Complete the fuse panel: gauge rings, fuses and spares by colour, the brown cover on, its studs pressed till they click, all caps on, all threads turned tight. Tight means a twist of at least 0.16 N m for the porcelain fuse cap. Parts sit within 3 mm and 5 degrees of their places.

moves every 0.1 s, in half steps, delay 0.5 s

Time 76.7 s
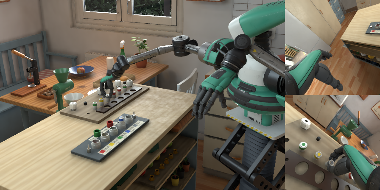C522 R450673678500600500414500552017t515530625i524561626m507561626r490540566l478539560e552611690 L554612493500600500586500550096t515512623i521394624m504394625r487393622l472396602e639600461

R513448472500488500500i499495499m499494498r500500497
R526448446500484500500r500500497l500500498e517494512
R538454422500484500500r500500497l500500498e516498510
R547466407500484500500
R547474402500482500500t501511497r500501497l500501498
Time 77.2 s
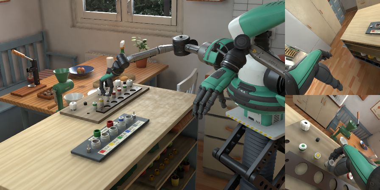C522 R451668677500600500413500550015t515531624i524561625m507562625r490540563l479539556e553610691 L553612493500600500586500550096t515512623i521394624m504394625r487393622l472396602e639600461

R549484398499482498500t501512496i499495498m500494498l500501498
R549490398499484498500t501513496
R549494398499484498500i499494498r500501499l500501499
R549498398499482498500t501512497l500501499
R549504401499482498500m500493497r500501499
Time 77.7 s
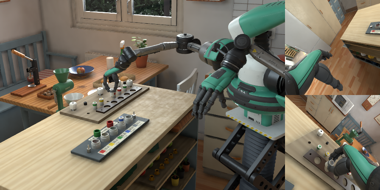C522 R461657656499600500407499536015t515531625i524560625m506561625r490540559l479540553e557608693 L554612493500600500586500550096t515512623i521394624m504394625r487393622l472396602e639600461

R549510403499482498500
R540514418499482498500
R530516438499484498500r499502499
R520518461500488500500t501511497i499495499m499494498
R511520479500490500500t501509498i499496499m499495498
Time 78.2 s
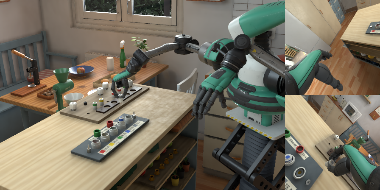C522 R473656631499600500403499522015t515531624i524561625m506561626r490541557l478541551e554609691 L554612493500600500586500550096t515512623i521394624m504394625r487393622l472396602e639600461

hold
R502502499
hold
hold
R498510501
